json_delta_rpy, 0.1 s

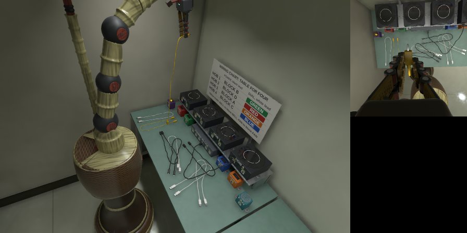R 523 228 850, 17 7 -98, 15 -99 -5, 15. Base. Camera 124 -779 1164, 27 71 -65, 95 -30 7

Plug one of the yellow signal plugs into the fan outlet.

{"arm": {"grip": 0.00}}
